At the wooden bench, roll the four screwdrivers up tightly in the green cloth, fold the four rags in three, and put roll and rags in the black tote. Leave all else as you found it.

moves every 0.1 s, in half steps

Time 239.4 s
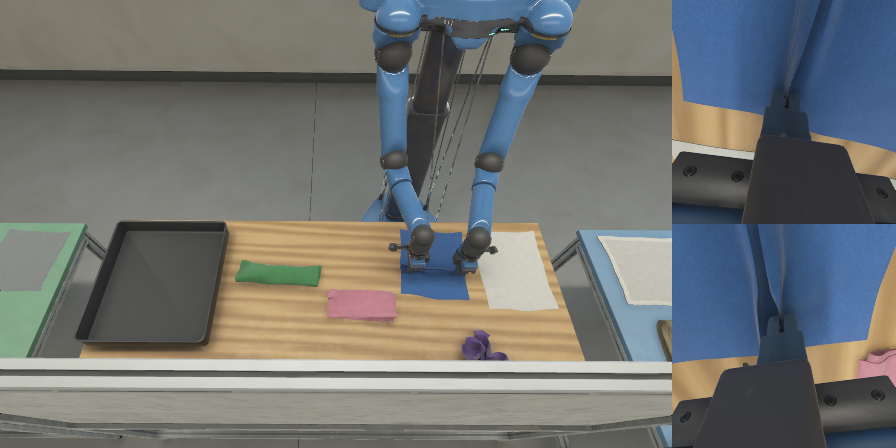C558 R576818400500600493500493400002e557754481 L621817398500600493500507600002e644752478

R500470528486500500500 L502470528486500500500
R500472528486500500500 L502472526484500500500
R502474528484500500500 L500474526482500500500
R502474528480500500500 L500474526482500500500
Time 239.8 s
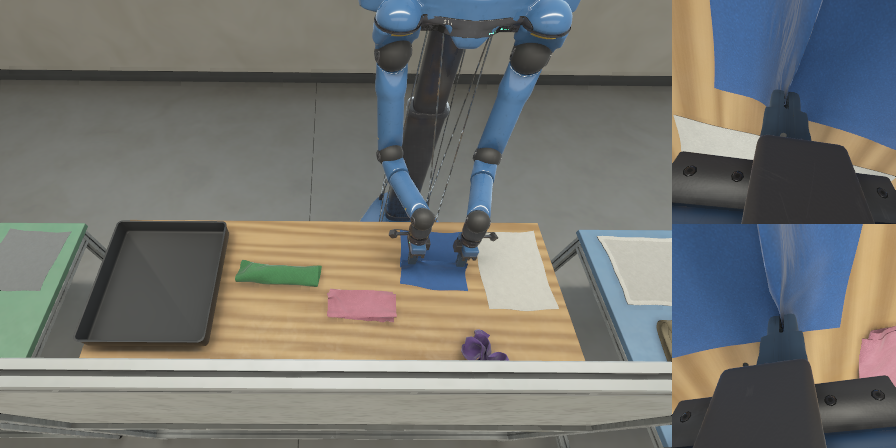C558 R576811407500598481500481402002e555759493 L621811404500598480500520598002e646758490

R502472530478500500500 L502472530480500500500
R500474534478500500500 L502474532478500500500
R500478536478500500500 L502478534478500500500
R502486536478500500500 L502486534478500500500
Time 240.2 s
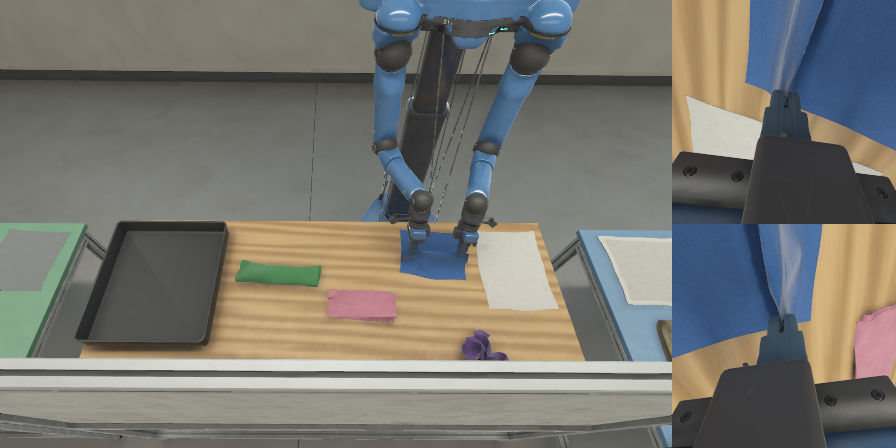C558 R577806414500593464500464407002e552762508 L622806411500594465500535594002e650761504

R502492536478500500500 L502492534476500500500
R502494538476500500500 L502494536476500500500
R500496538476500500500 L502496536476500500500
R500502540476500500500 L500502538476500500500
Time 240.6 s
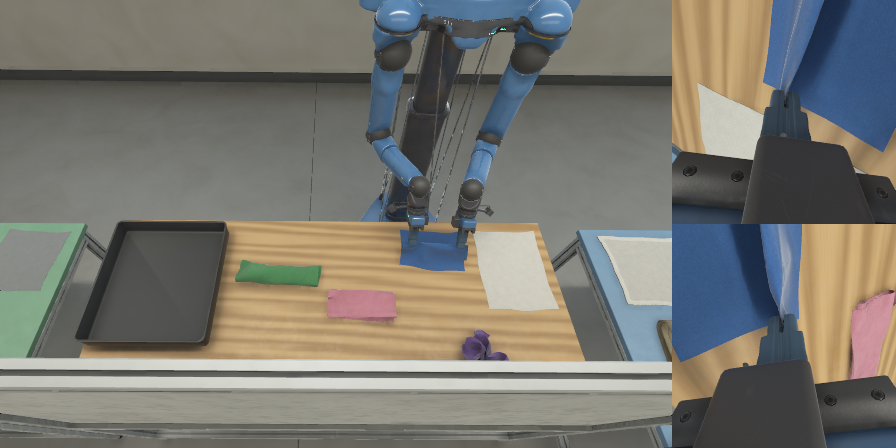C558 R577805422500586448500448414002e546762523 L622805419499586448500552586002e656763519

R502506538478500500500 L502506536478500500500
R502512538480498500500 L502512536480500500500
R500518536480498500500 L502518534480500500500
R500522532480500498500 L500522532480500500500
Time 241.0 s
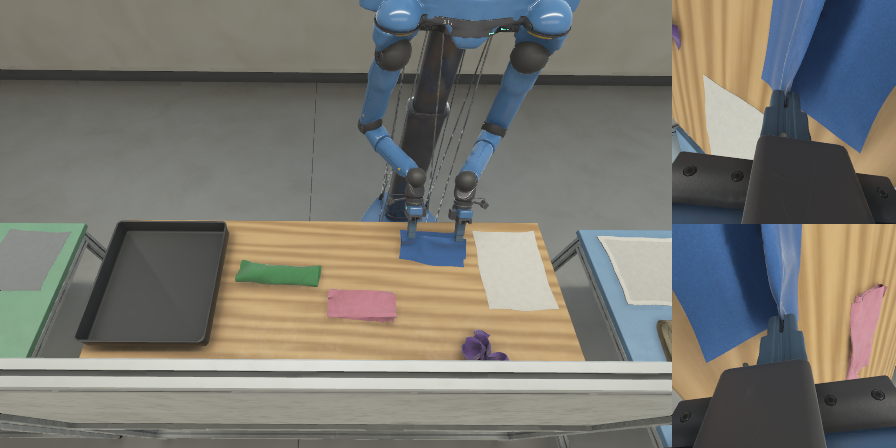C558 R577808430500577436500436423002e538760536 L623808427499577436500564577002e664761532

R500522530482500500500 L502522530482500500500
R500518530486500500500 L502518528486500500500
R502518528490500500500 L502516526490500500500
R502518526492500500500 L502518524492500500500
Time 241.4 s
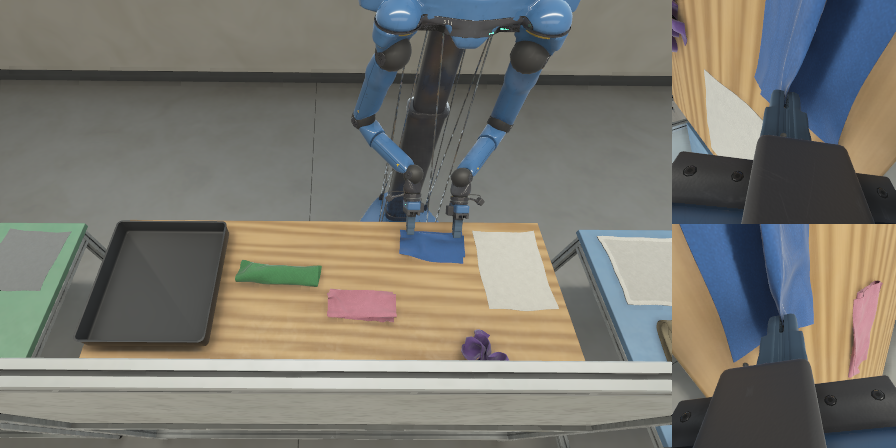C558 R578812437500570428500428430002e531758542 L623812433499570429500571570002e671759538

R500516524492500500500 L502518522492500500500
R500516522492500500500 L500516520492500498500
R500516522492500500500 L502516520492500498500
R500512514494500500500 L502512514494500500500
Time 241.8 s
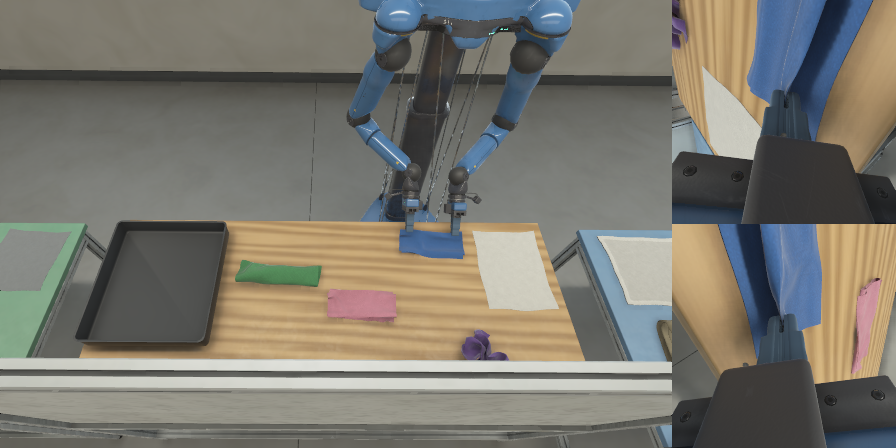C558 R578816442500565424500424435002e526757543 L623815438499566424500576566002e675758540

R500508508 L500508508
R500502504498500500500 L500504504498500500500
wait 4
R498500500
hold
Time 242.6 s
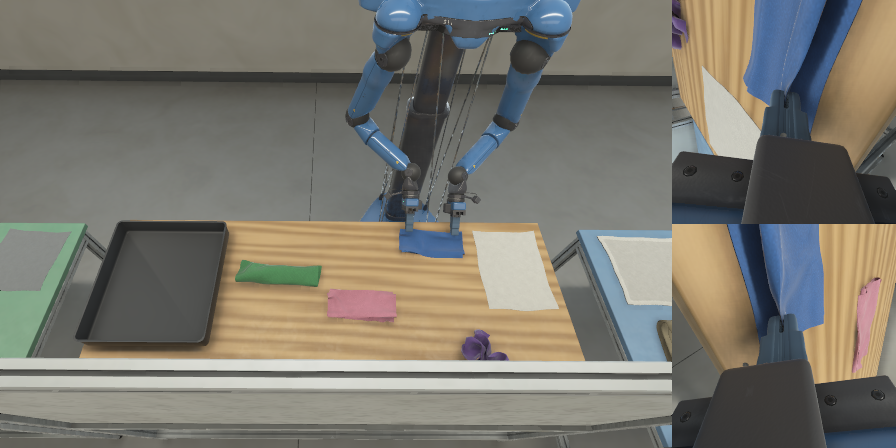C558 R578816442500565424500424435002e525756543 L623816438499565424500576565002e676757540

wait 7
L500500502
L500500506
R500498502 L502502508
R500500502500500500512 L502502508500498500512
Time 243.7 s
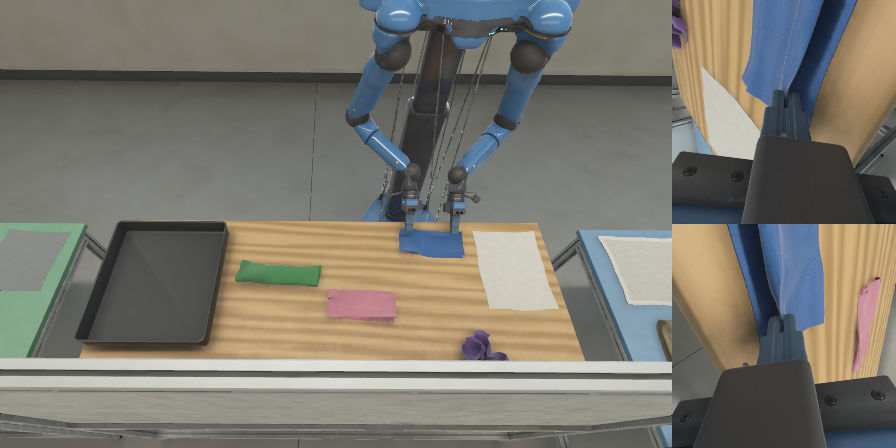C558 R578816442500565424500424435002e525756543 L623816439499565424500576565002e677757540

R498500502 L500500504
L500498500500500500500
hold
L500500500
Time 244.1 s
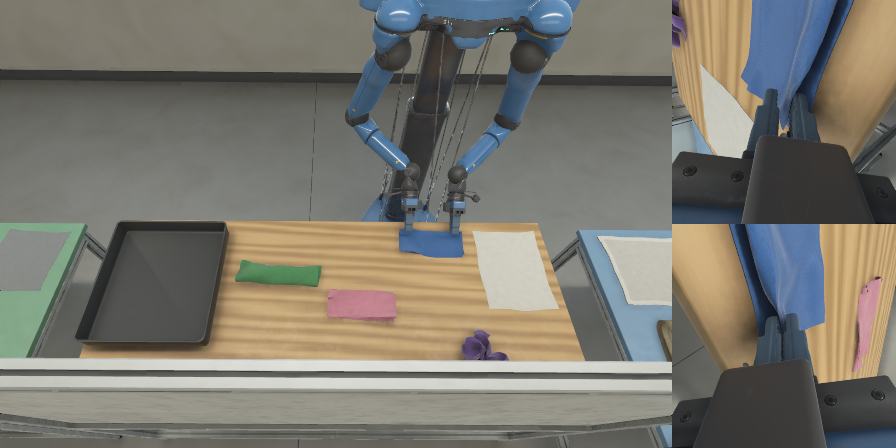C558 R578816443500565424500424435013e525756543 L623816440500565424500576565014e677757540

hold
L500500502
R502500506 L500500506
R500498514 L500498512
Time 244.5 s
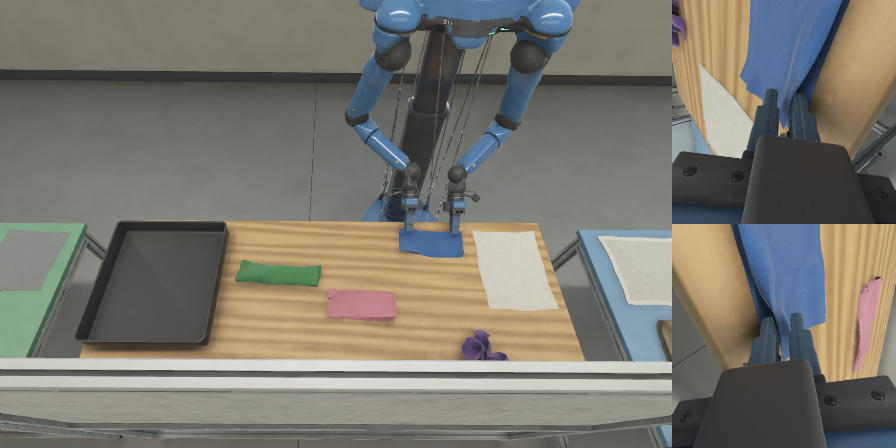C558 R578816444500565424500424435014e524756543 L623816441500565424500576565014e678757540

R500498524 L498498524
R500498532 L498498534
R500496534 L500496534
R500494528502500500503 L500494526500500500503
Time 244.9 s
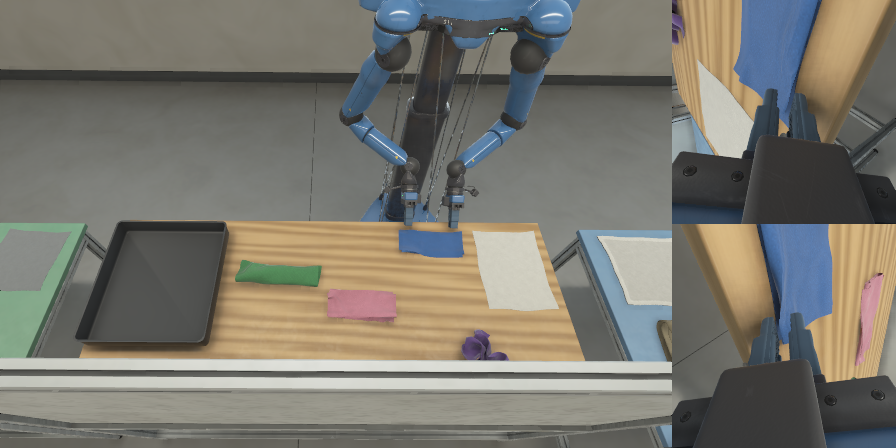C558 R578815450500565424500424435014e519754543 L623815447499565424500576565014e683755540

R500492516504500500500 L500492516504500500500
R500488506508500500508 L500488508508500500508
R498476502514502500500 L500476502514500500500
R500464500518502500506 L500464500518500500510
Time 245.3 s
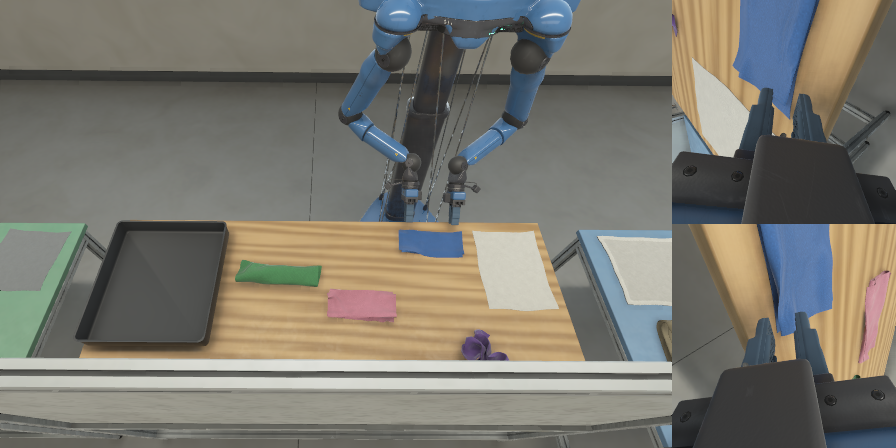C558 R578811452500571429500429429028e518754544 L623812449500570429500571570028e684755541

R500450500518500500500 L500450500518500500500
R500444500518500500500 L500444500518500500500
R500454500514500500500 L500454500514498500500
R502472500508500500500 L500470500508498498500
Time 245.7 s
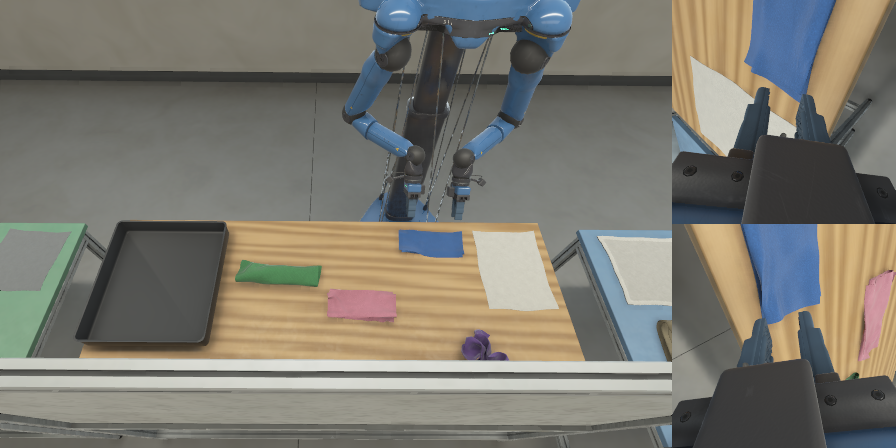C558 R578801452500578438500438422028e522755545 L623801449500578438499562578028e681756542

R500488500 L500486500504500498500
R500496498502500500503 L500496498502500500503
hold
hold
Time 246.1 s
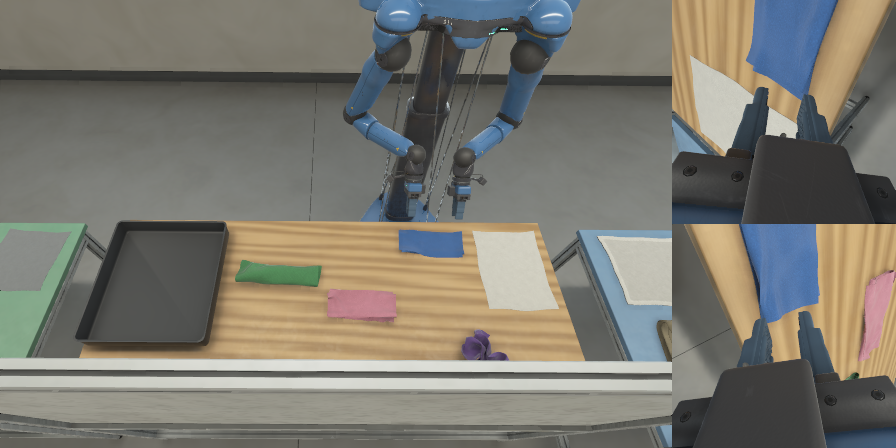C558 R578800452500579439500439421028e523755545 L623800449500579439500561579030e679756541

hold
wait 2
B500501500
B500507500
B500516500
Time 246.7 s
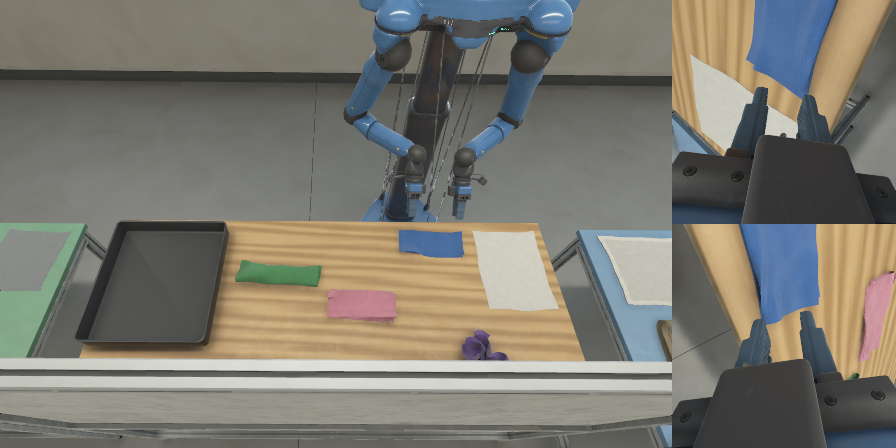C558 R579800452500579439500439421031e524755545 L624800449501579439500561579031e681756541

B500525500
B499533500
B499540501
B499545501
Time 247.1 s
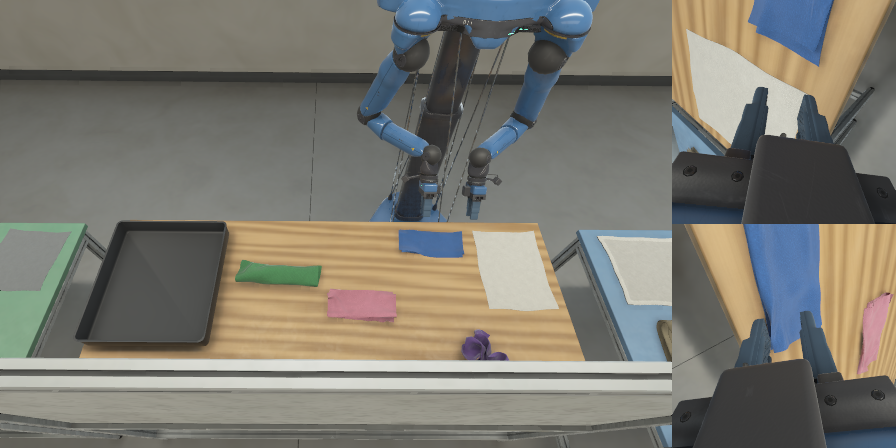C558 R595800452500579439500439421031e537755545 L641800449501579439500561579031e694756542

R502498502 B499548500
B499551500
B499553501
B499553501
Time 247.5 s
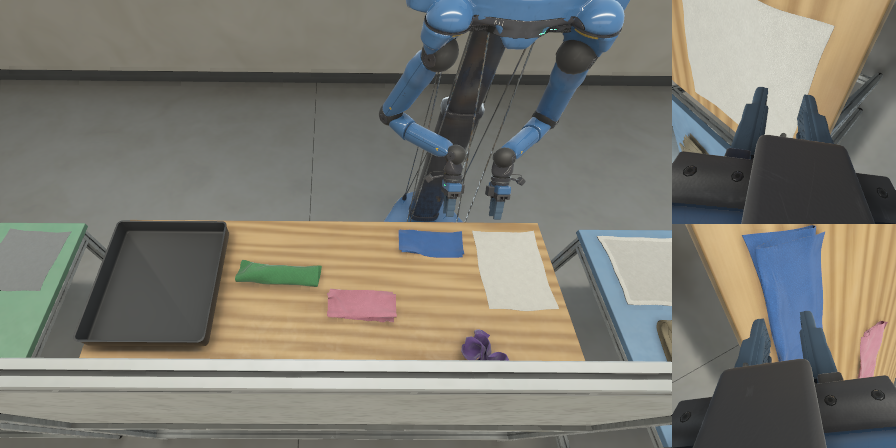C558 R618800452500579439500439421031e560755545 L663800449501579439499561579031e717756542

B499552500
B500550500
B500547500
B499542501
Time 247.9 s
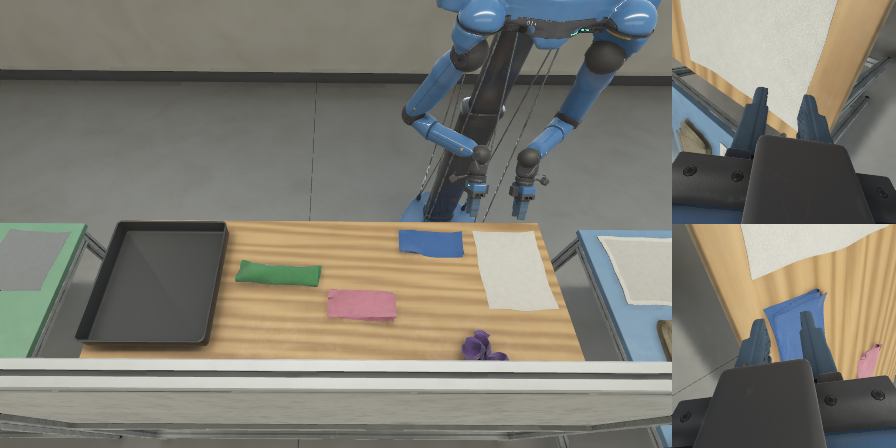C558 R640800452500579439500439421031e582755545 L686800449500579439499561579031e739756542

B499535501
B499528500
R496500500 B500521500
B500513500
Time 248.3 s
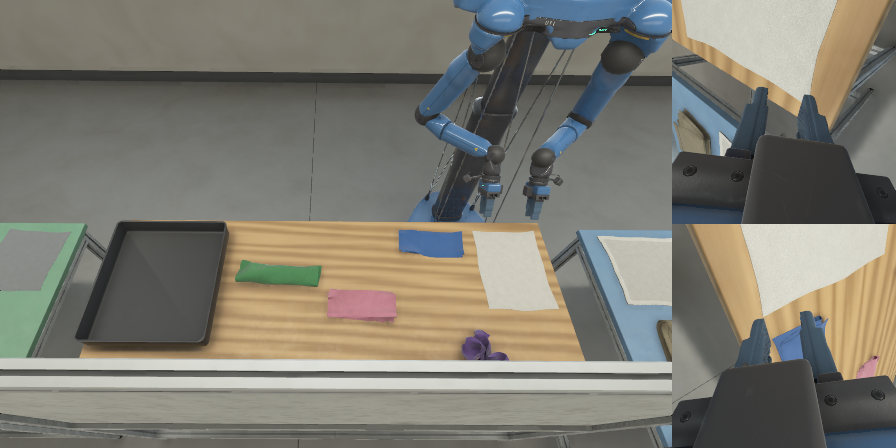C558 R652800452500579439500439421031e595755545 L698800450500579439499561579031e752756542

hold
hold
hold
hold
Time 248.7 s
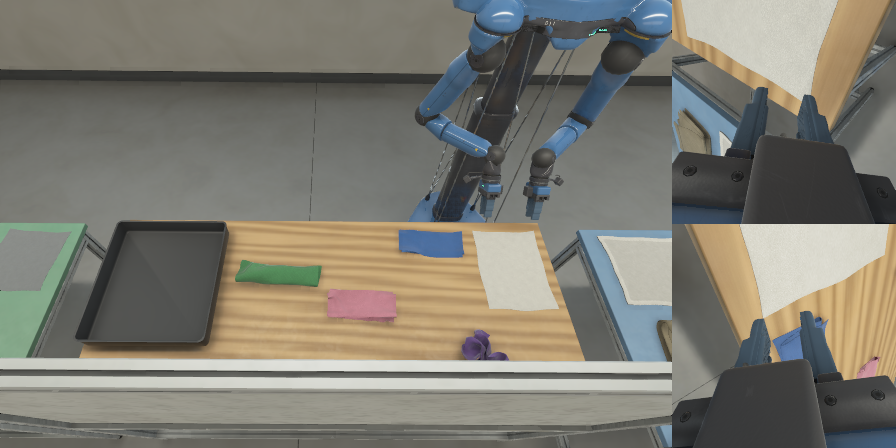C558 R651800452500579439500439421031e596755545 L697800450501579439499561579031e753756542

hold
hold
hold
hold
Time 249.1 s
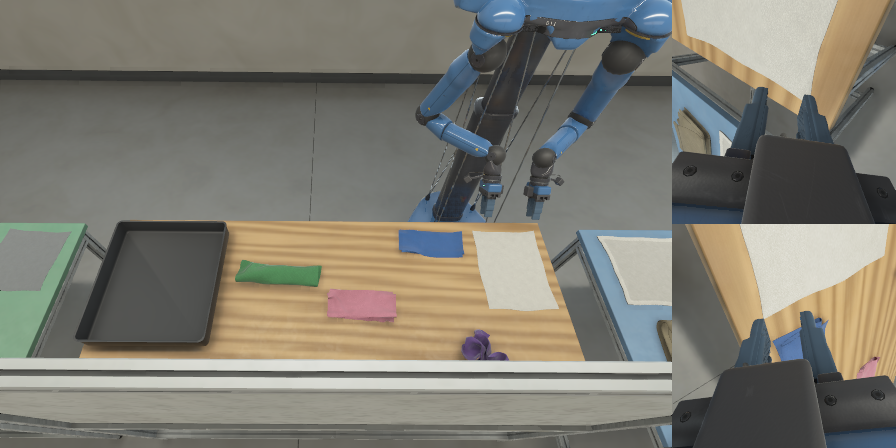C558 R652800452500579439500439421031e596755545 L698800450501579439499561579031e753756542

hold
R498500498 L498500498
R500500488504500500500 L500500488504500500500
R500500472508500500500 L500500474508500500500
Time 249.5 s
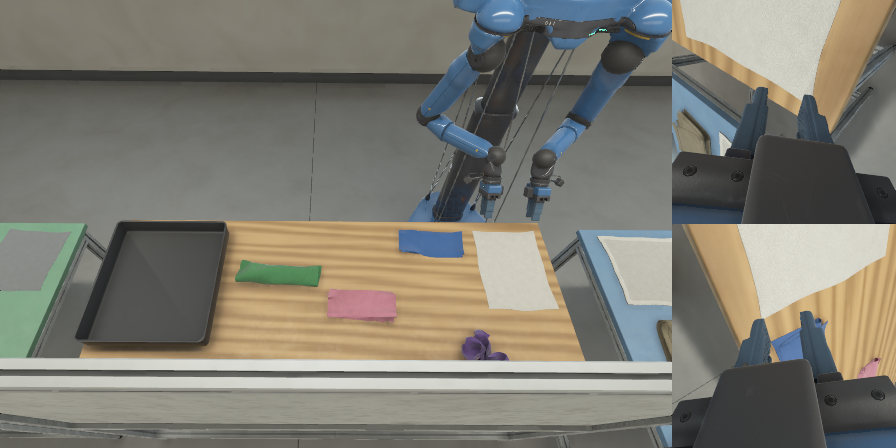C558 R652800450500580440500440420031e598755545 L697800448501580440499560580031e752757542

R502502446514500500500 L502502448516500500500
R501504424522500500500 L501504426522500500503
R499506416524500500500 L499506418524500500500
R499508416524500500503 L497510420526500500500
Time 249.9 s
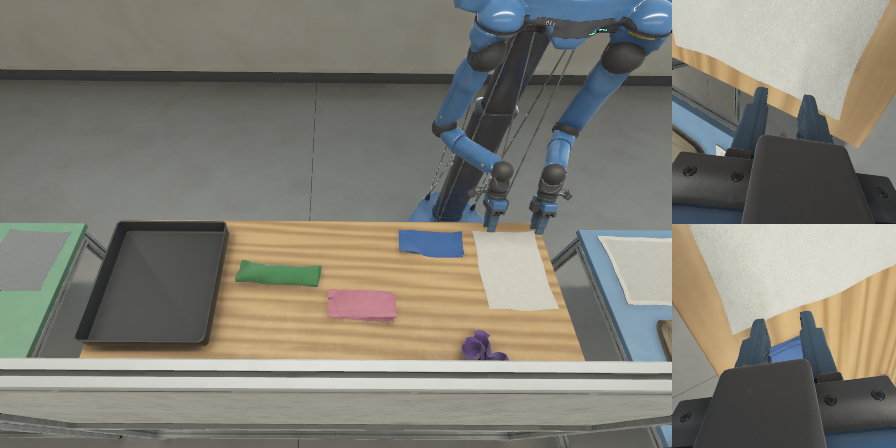C558 R652801434501589454500454411031e613761534 L697802432501589454499546589033e737761531

R499510420524500502500 L497512422526500500500
R499510424524500502504 L499512426524502500500
R501512428524502500500 L499512430524502500500
R501514428524502500500 L499512432524500500500
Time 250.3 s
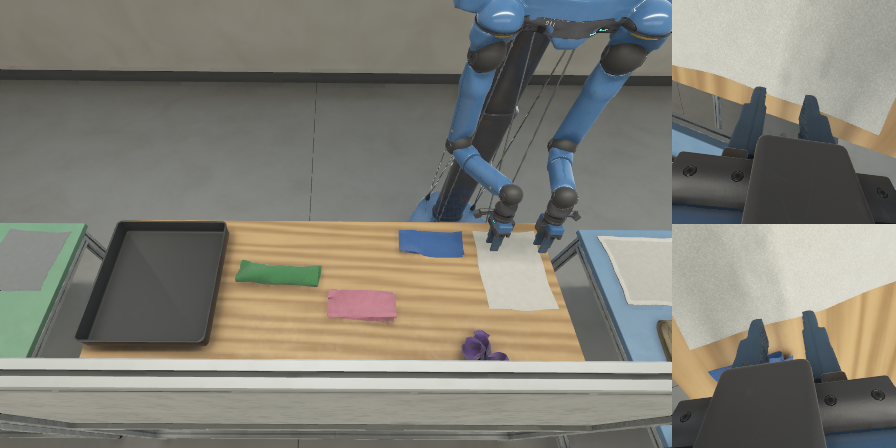C558 R652804417500596471500471404035e624762511 L697805416500596472500528596034e726762509

R499514428524500500500 L499514430524500500500
R499516430524500500500 L499516430524500500503
R499520428522500500500 L499520428522500500500
R499524426520500500500 L497524430520500500500
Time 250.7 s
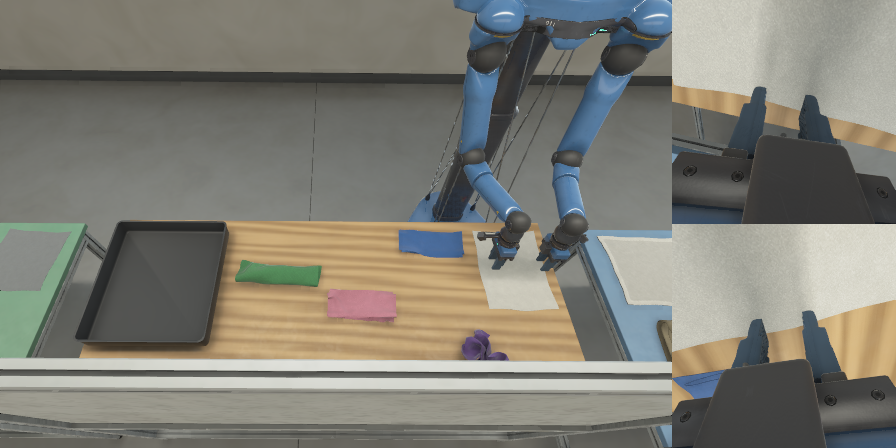C558 R652809401500599489500489401035e630757488 L697809400500599489501511599034e720756486

R499528434518500500500 L500528438518500500500
R500532446516500500500 L500532450516500500503
R500534468512500500500 L500534470510500500500
R500534486506500500500 L500534488504500500500
